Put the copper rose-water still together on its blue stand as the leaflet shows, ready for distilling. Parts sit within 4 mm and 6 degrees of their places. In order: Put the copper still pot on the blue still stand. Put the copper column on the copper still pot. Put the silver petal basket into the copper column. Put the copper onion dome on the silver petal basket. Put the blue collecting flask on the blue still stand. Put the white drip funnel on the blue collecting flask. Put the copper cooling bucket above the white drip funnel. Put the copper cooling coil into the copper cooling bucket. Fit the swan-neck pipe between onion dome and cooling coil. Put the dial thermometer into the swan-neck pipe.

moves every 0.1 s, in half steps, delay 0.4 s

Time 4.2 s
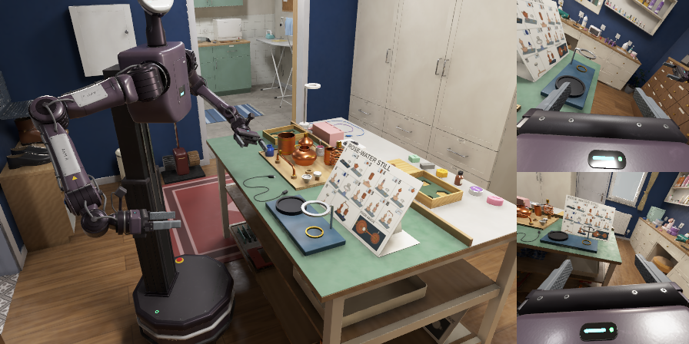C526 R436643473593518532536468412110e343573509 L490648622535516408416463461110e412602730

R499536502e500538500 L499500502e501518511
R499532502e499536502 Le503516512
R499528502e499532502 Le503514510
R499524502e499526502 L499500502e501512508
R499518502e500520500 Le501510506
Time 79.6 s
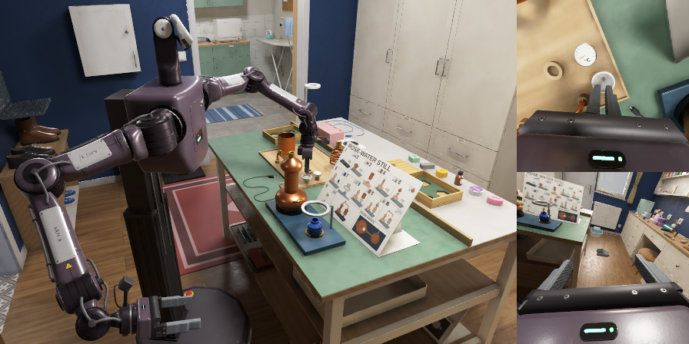C526 R458661407594518530534468412110e365591445 L551691642500600500486500401007e489583655

hold
hold
hold
L500498502500500500512
hold
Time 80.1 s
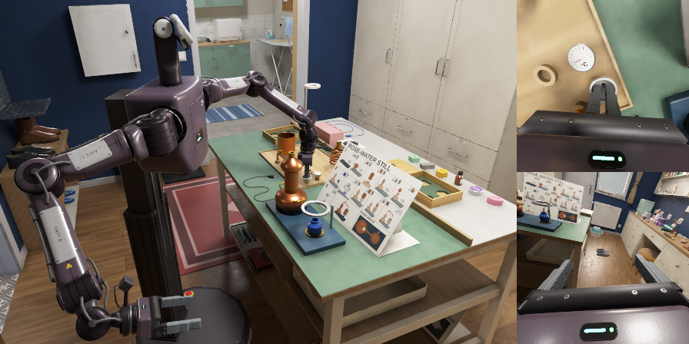C526 R458661407594518530534468412110e365591445 L551697642500600500486500401007e491585654

hold
L498498500
hold
hold
hold
hold
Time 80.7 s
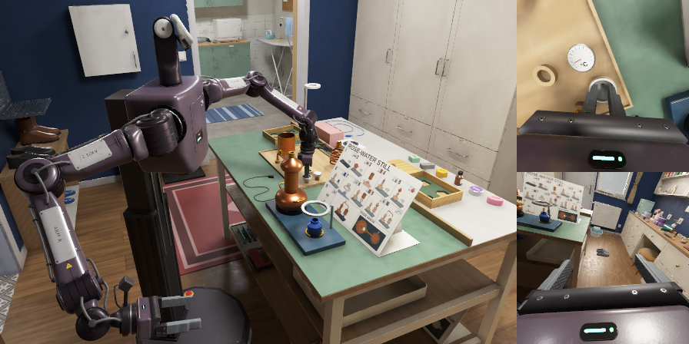C526 R458661407594518530534468412110e365591445 L551697642500600500486500401017e491585654

L499478498
L502452492500502498500
L510434476502502490500
L517426455504504484500
L523426438505506481500
L528432427505506479500e500472498
L528440418503506478500e511474488
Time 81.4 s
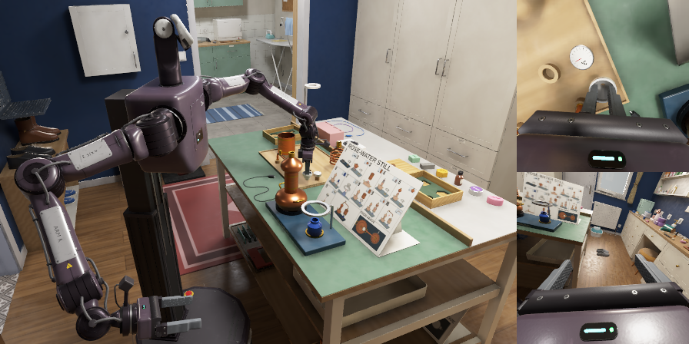C526 R458661407594518530534468412110e365591445 L552688639503600501485501401017e488581656

L527446414501508480500
L522450411498508483500
L518452408497506485500
L513456406497508489500
L509460405494508492500
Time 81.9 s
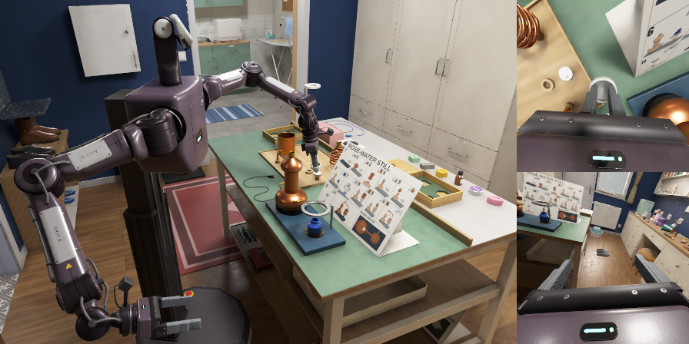C526 R458661407594518530534468412110e365591445 L560670618523597503480508402017e488574656

L503462402495508497500
L497466401496508501500e538478447
L489470401495508505500
L483474401496508509500
L479478402499506514500
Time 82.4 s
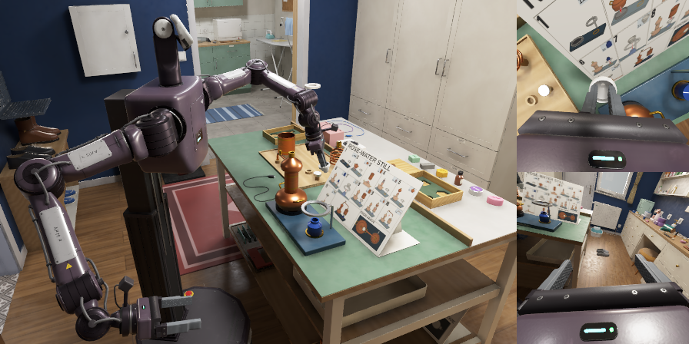C526 R458661407594518530534468412110e365591445 L563658591532595498473507404018e496571647

L472482403500506518500
L466488403501508521500e530478409
L461494406503508521500e525472399
L459502408507506520500e519478389
L455514413509506521500e511488385
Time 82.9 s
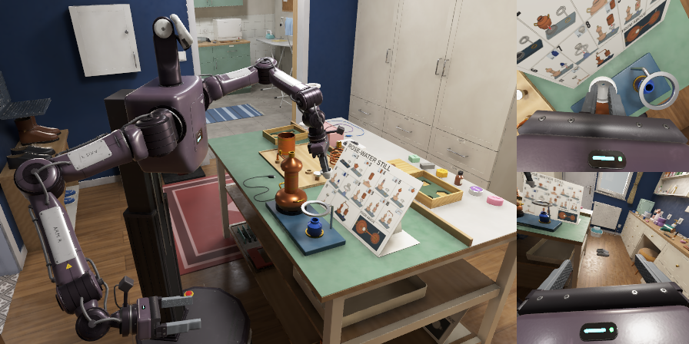C526 R458661407594518530534468412110e365591445 L559652563521598494467501406018e506567628

L462534429506506516500
L472556448504504509500
L484568473
L493568494500500502500
L497558503
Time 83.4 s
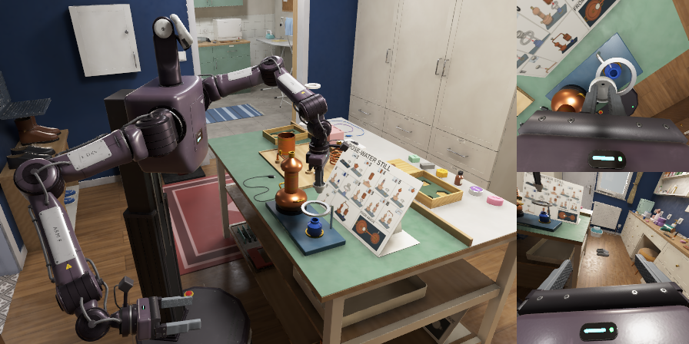C526 R458661407594518530534468412110e365591445 L548655537502600499461500408018e511563600

L499544504
L500530502
L498522501
L498512501
hold
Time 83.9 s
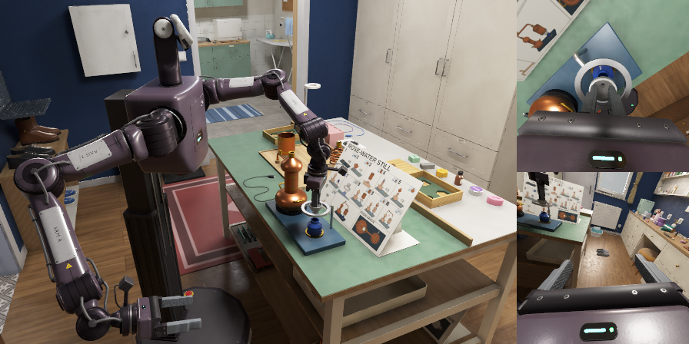C526 R458661407594518530534468412110e365591445 L546672534499600500460500408018e512573593

hold
hold
hold
L497498503
hold
hold
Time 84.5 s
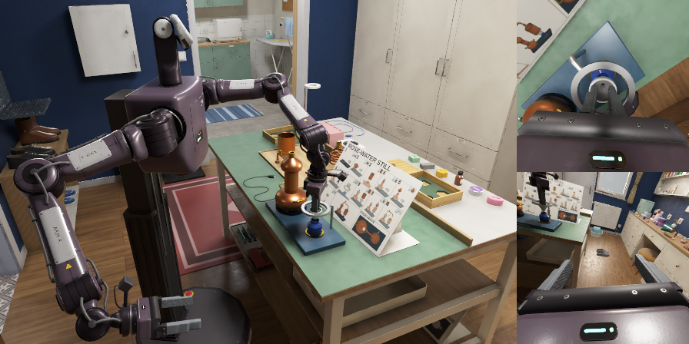C526 R458661407594518530534468412110e365591445 L546675534499600500460500408018e512575593

hold
L498502501
L498506501
L498508501500500498500
L500508502
L498508501
L498508501
L500508502
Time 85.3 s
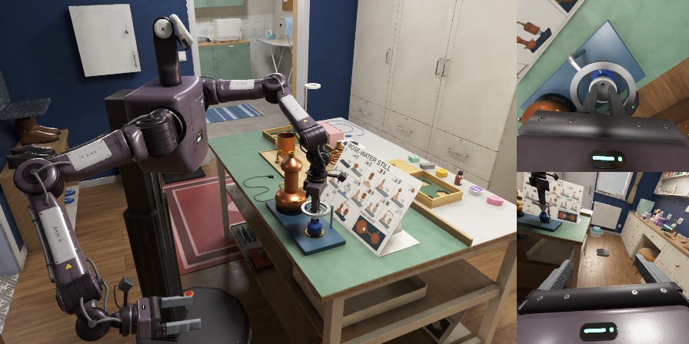C526 R458661407594518530534468412110e365591445 L546677534500600500460500408018e512576593

L500508502
L499508504
L497508503
L498506501
hold
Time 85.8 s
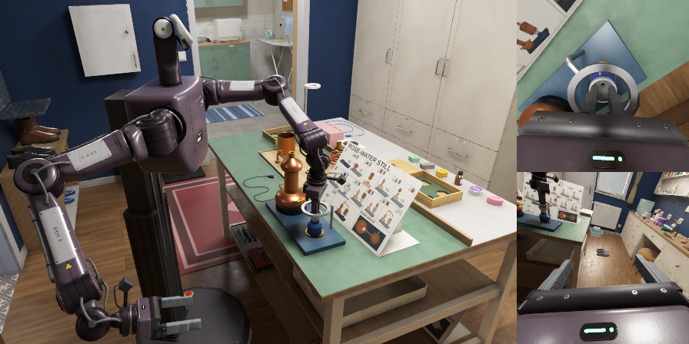C526 R458661407594518530534468412110e365591445 L546679534500600501460501408018e512578592

hold
L497500503500500500492
hold
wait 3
L500498502
hold
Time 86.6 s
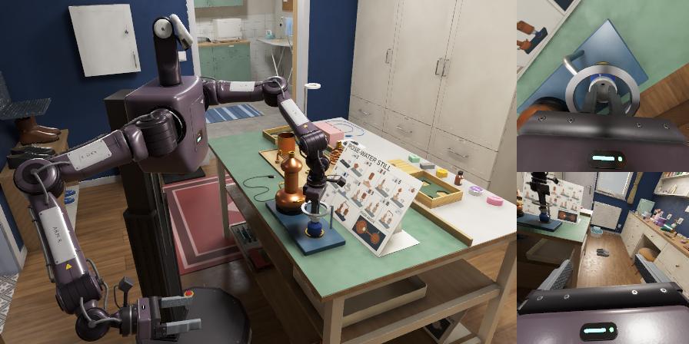C526 R458661407594518530534468412110e365591445 L546681534500600501460501408018e512578592

hold
hold
L498476501500500500503
L498452501
L498442501
L498444501
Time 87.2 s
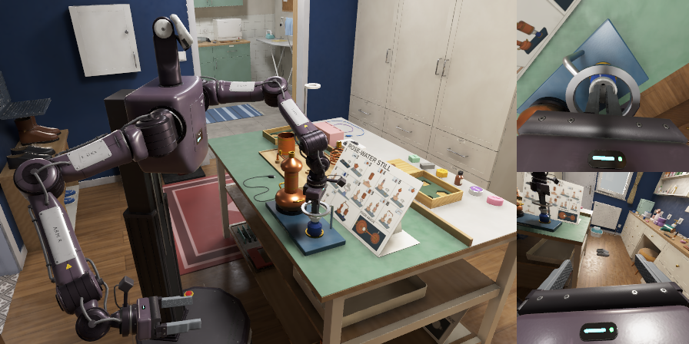C526 R458661407594518530534468412110e365591445 L546681534500600501460501408009e512578592

L498464501
hold
hold
L499500504
hold
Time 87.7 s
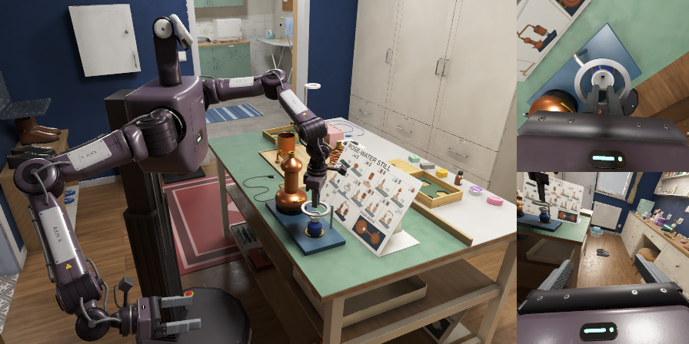C526 R458661407594518530534468412110e365591445 L546668534500600501460501408012e512571594

hold
hold
L498472501498500500540
L499446506498500500540
L499442522500498500540
L500450543500496498540e493460537
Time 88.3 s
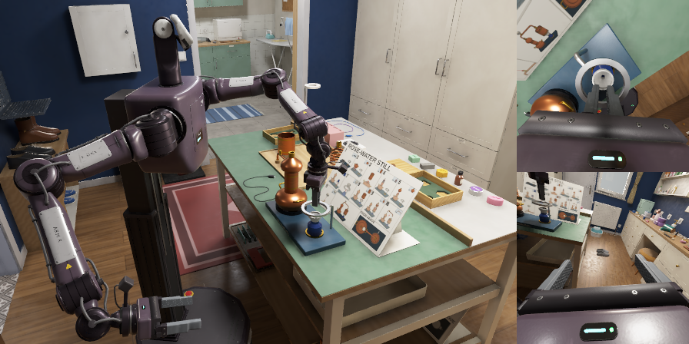C526 R458661407594518530534468412110e365591445 L546668534500600501460501408012e512571594

L505462573499490496540e491462564
L506470594498484493540e487472587
L507476605496480493540e481482596
L507482607496480491540
L503486606498480491540
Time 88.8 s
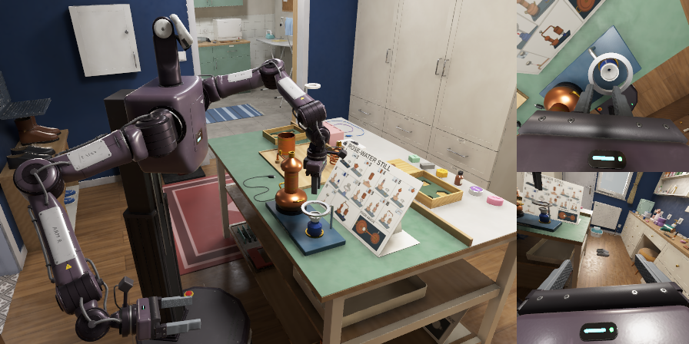C526 R458661407594518530534468412110e365591445 L547655543502600500464501407047e510562605

L503488606498478491540
L503492606498478489532
L501492607500478490500
L498494609500478492500
L496494608500480490500e444506571
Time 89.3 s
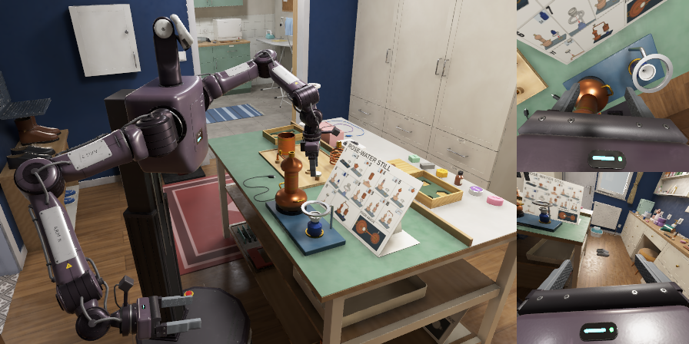C526 R458661407594518530534468412110e365591445 L549650572511599498483500401092e502559633

L494496608500480490500e441508566
L494498608500478490500e439524563
L492500607502478490500
L490500609502480490500
L488500608502480490500
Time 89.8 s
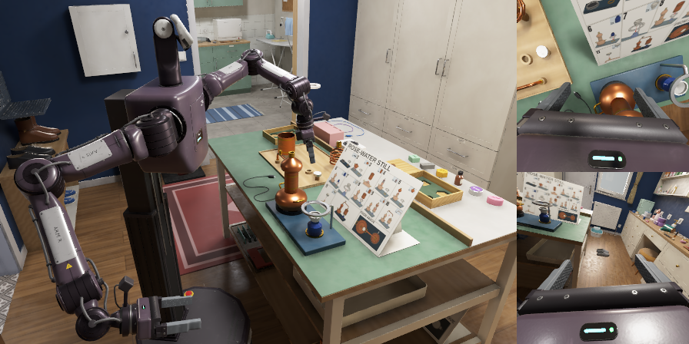C526 R458661407594518530534468412110e365591445 L549649602521598501504500400110e487562654

L486500608502478490500
L486500608502478490500
L484502607502478490500
L482504607504478491500
L480506606504480491500
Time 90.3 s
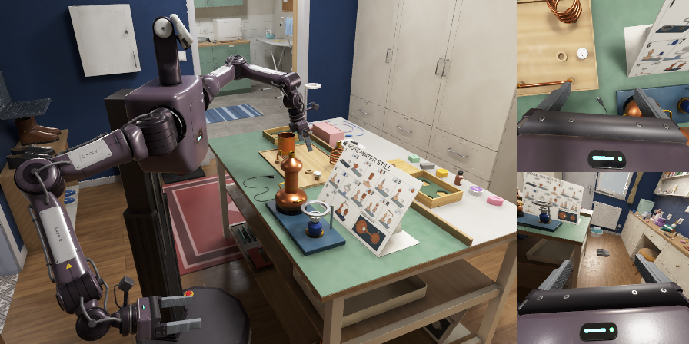C526 R458661407594518530534468412110e365591445 L546649632529595507524500403110e468571669

L478506606504480491500
L476506605506478491500
L474508607506478491500
L474510605506478491500e451534500
L473512604506478491500
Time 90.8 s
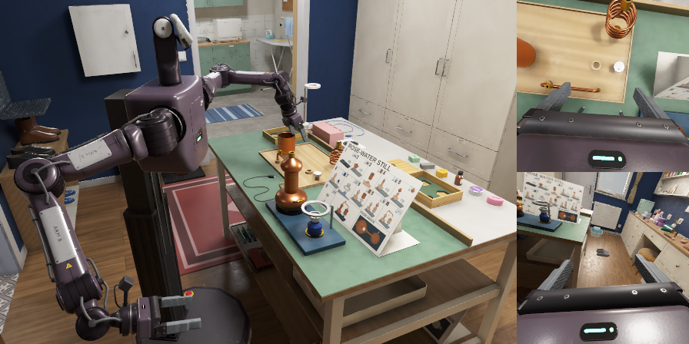C526 R458661407594518530534468412110e365591444 L542650662535592516543499410110e449582675

L473512603506480491500
L471514604506478491500
L471516602508478492500e472518495
L473520603508478492500e476516496
L475524601508480492500e486510497
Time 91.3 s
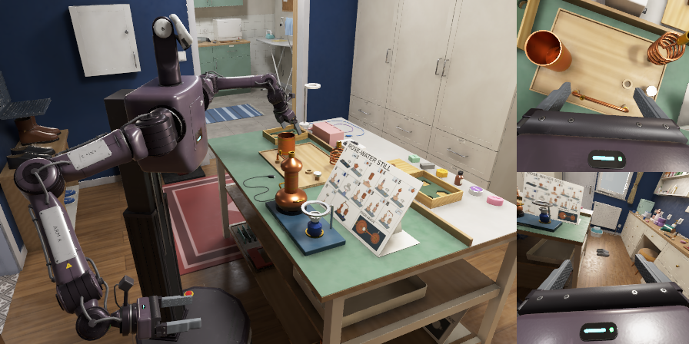C526 R458661407594518530534468412110e365591444 L535654692538588529561500421110e435590675

L477532595508482494500e496502499
L485538587505486495500e508494502
L495538565503492497500e520492503
L503532540502496499500e524486504
L504518515e518488502
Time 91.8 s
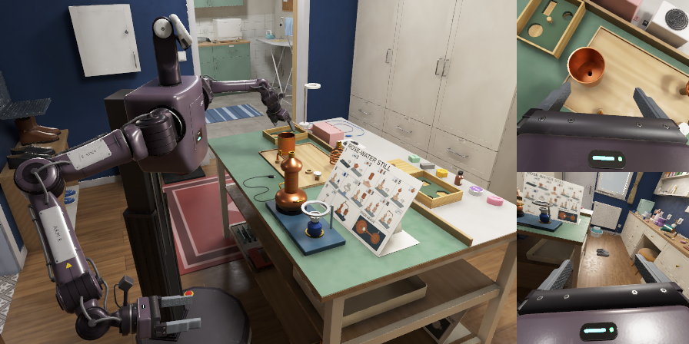C526 R457661407594518530534468412110e365591445 L528661720536583542576500435110e430593675

Le504494501
hold
hold
L498498500
hold
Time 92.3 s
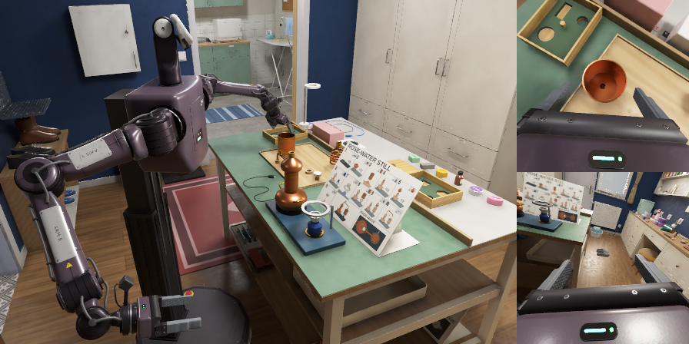C526 R458661407594518530534468412110e365591444 L528668730536582545578500438110e435590675

hold
L501498496
hold
hold
L498500500
hold
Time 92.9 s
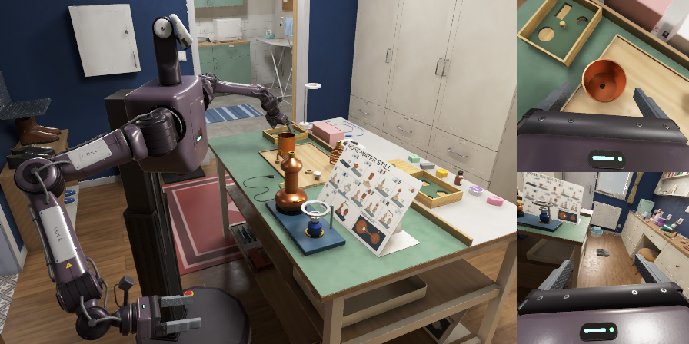C526 R458661407594518530534468412110e365591445 L528668730536582545578500438110e435590675

L503512505
L513536513e540472504
L519556523e570464501
L522564526
L519556523
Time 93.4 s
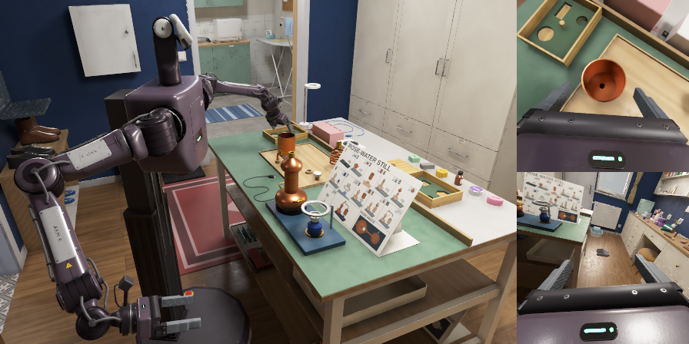C526 R457661407594518530534468412110e365591445 L528669730536582545578500438110e436589675

L513540515e555500487
L506522508e531510491
L500506502
hold
hold
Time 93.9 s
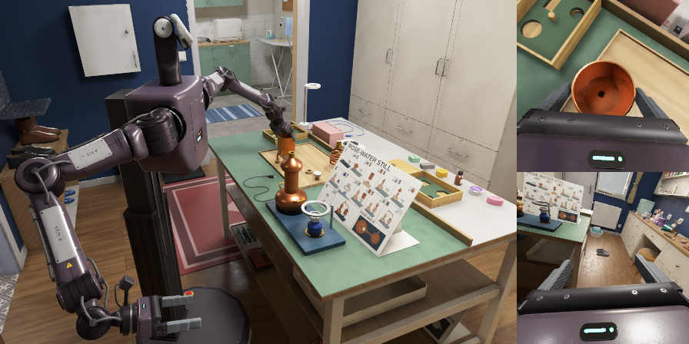C526 R458661407594518530534468412110e365592445 L534684737536582545578500438110e456583674

hold
L498498500500500500478
hold
hold
hold
L498498500
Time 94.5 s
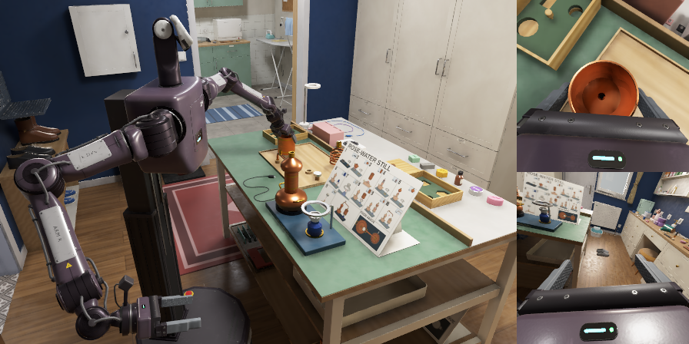C526 R458661407594518530534468412110e365592445 L534685737536582545578500438110e457584673

hold
hold
hold
L499476498
L502452492500502500500
L515428473500508498500e453494509
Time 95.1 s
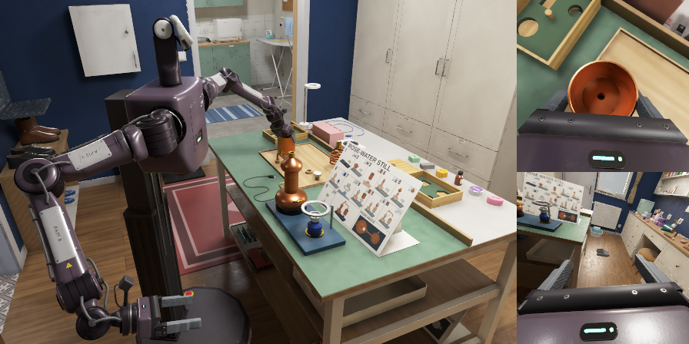C526 R458661407594518530534468412110e365592445 L534685737536582545578500438098e457584673

L523416450500512498500e450494510
Re501498496 L533418432500516498500e462494505
L539430423500518498500
L543440416500520498500
L544444412500520498500
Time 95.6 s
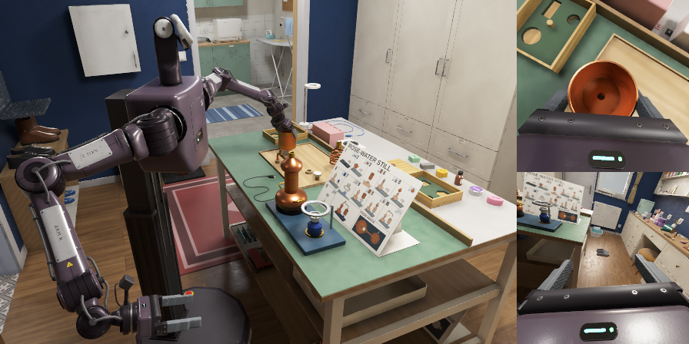C526 R458661408594518530534468412110e365591444 L537672731538582543575500434098e447583675

L541448409500520500500
L539452407500520500500
L540456405500520498500
L536460402500520498500
L532462403500520500500
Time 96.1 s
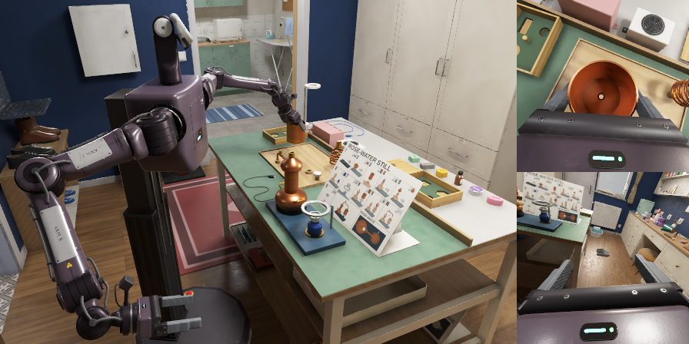C526 R458661407594518530534468412110e365591444 L548657708545582535562500421098e444582676

L532464401500520500500
L530466400500520498500
L527468399500520500500
L521470398500520500500
L519470398499520498500
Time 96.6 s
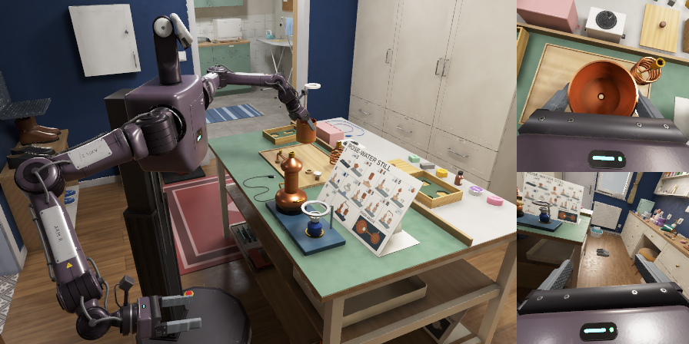C526 R458661407594518530534468412110e365591444 L558647681551582526545500411098e450581675

L517474397500520500500
L515474395500520500500
L511476394500520500500
L507478395500520500500
L503480394498520500500
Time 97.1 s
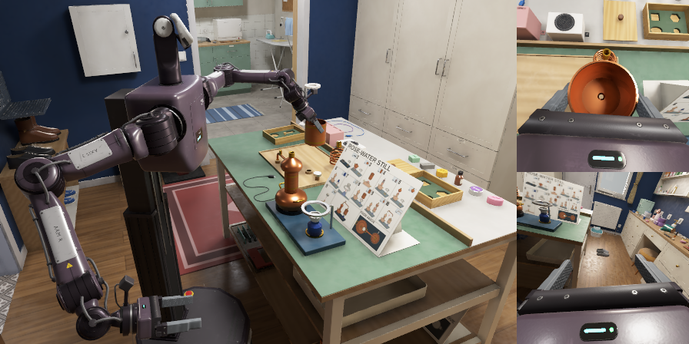C526 R458661407594518530534468412110e365591444 L565639653555582516527500404098e459578673

L499480395498518500500e544484478
L495482394500518498500e547482474
L493482393500520498500e546480472
L489486394500522500500e547476468
L487488394500520500500e548478464
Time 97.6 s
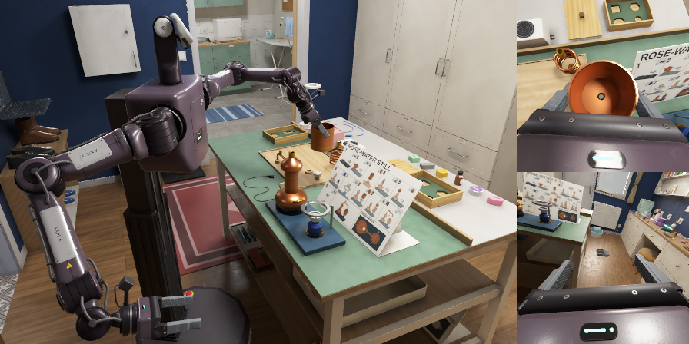C526 R458661407594518530534468412110e365591444 L567635623557582505509500400098e471575668

L484490395500520500500e548486462
L482492397500520500500e547488460
L478496396498520500500e546486456
L474498397498520500500e545486451
L471500398500520500500e543490451
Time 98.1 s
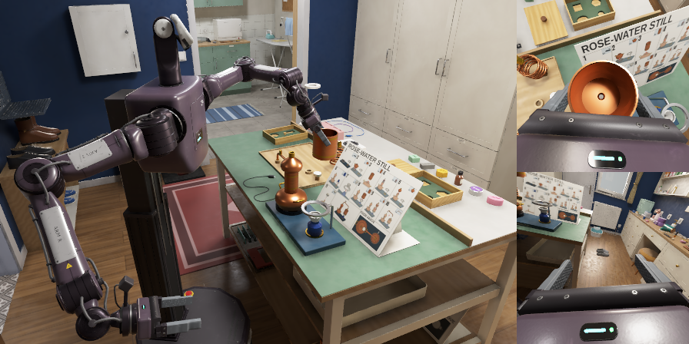C526 R458661407594518530534468412110e365591445 L565632593557582494489501401098e485570658

L469504398500520498500e545492443
L467508399499520498500e541496442
L466514401498520500500e539502440
L465524405500520502500
L466532409500518500500
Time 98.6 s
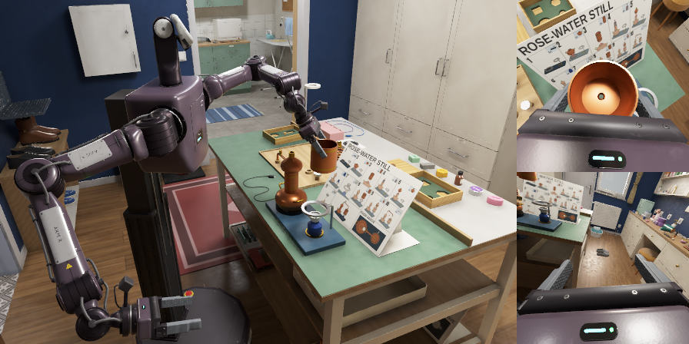C526 R458661407594518530534468412110e365591445 L558633563555582484470501404098e497567645

L471546425498514500500
L476556445498510500500
L484550471
L491536494500502500500
L497518503
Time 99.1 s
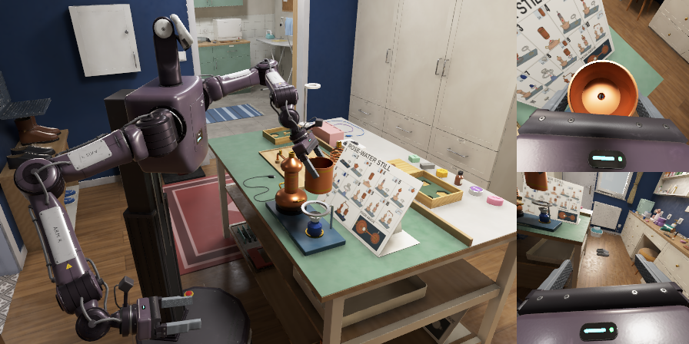C526 R458661407594518530534468412110e365591445 L549642537551582474454500411098e507570628

hold
hold
hold
hold
hold
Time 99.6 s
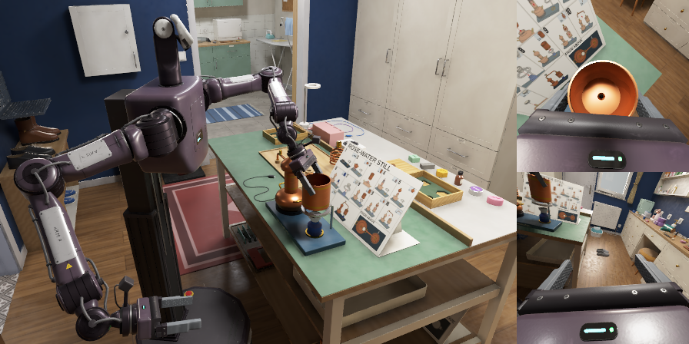C526 R458661407594518530534468412110e365591445 L548651533550582473452500412098e509575624

L497496505
hold
hold
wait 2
L498500501
L498504500499500498500
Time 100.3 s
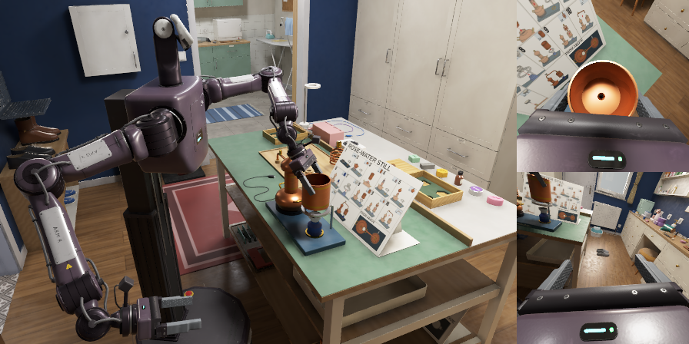C526 R458661407594518530534468412110e365591445 L548651533550582473452500412098e509575625

L498506500
L498506501
L497506503
L497506503
L497506503
L498506501
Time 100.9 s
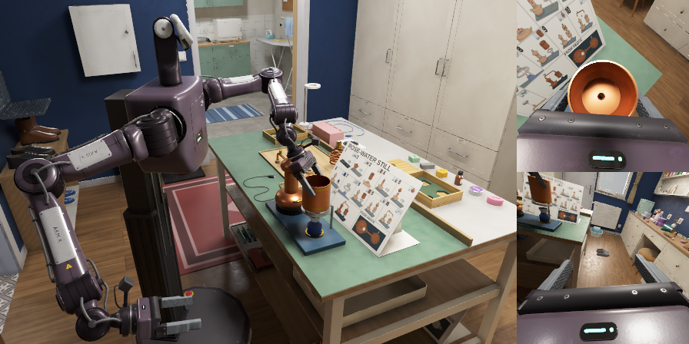C526 R458661407594518530534468412110e365591445 L548653533551582473452500412098e509576624

hold
hold
hold
L497500503500500500512
hold
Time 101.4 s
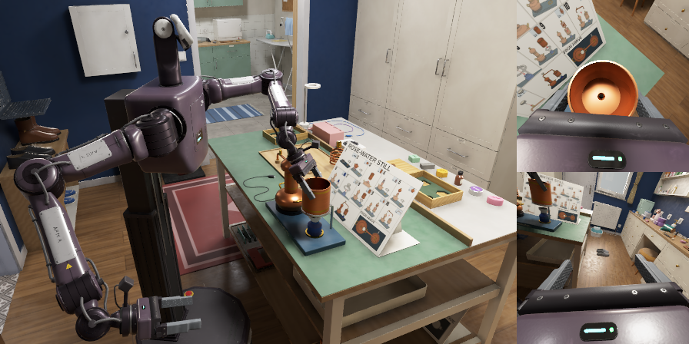C526 R458661407594518530534468412110e365591445 L548655533551582473452500412098e509577624

hold
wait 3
L500498502
hold
hold
L486474509
